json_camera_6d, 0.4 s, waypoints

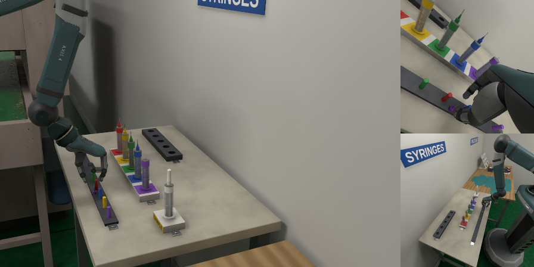R -307 127 1180, -3 94 35, 97 -6 25, 13, tips 15 27 124, 15 67 125, 7 43 74. Base. Camera 597, 3 -94 -34
{"arm": {"position": [-0.307, 0.127, 1.180], "rotation": [-0.252, -0.343, 0.905, 0.967, -0.062, 0.246], "gripper": 0.013, "thumb": [0.015, 0.027, 0.124], "index": [0.015, 0.067, 0.125], "middle": [0.007, 0.043, 0.074]}, "base": [0.000, 0.000, 0.000]}

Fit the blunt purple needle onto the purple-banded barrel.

{"arm": {"position": [-0.308, 0.156, 1.190], "rotation": [-0.252, -0.342, 0.905, 0.967, -0.053, 0.249], "gripper": 0.001, "thumb": [0.015, 0.035, 0.124], "index": [0.016, 0.057, 0.125], "middle": [0.007, 0.043, 0.074]}, "base": [0.000, 0.000, 0.000]}
